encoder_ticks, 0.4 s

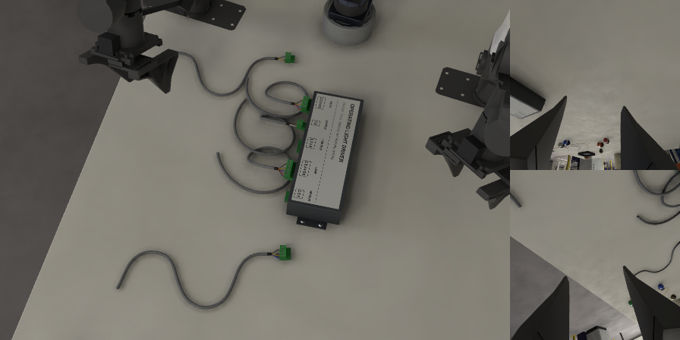R joints 3 -6 113 51 82 16, 351 -247 115, 36 16 -92, 15 96 23, 75. L joints -3 -7 112 54 81 -34, 351 312 118, 36 -13 -92, 53 85 8, 75. Camera 1117 237 1188, -52 -20 -83, -37 93 1
2085,1978,3333,2633,2978,2230,75,2018,1965,3326,2665,2974,1661,75

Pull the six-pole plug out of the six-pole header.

2220,2036,3285,2619,2938,2044,48,2018,1965,3326,2665,2974,1661,75
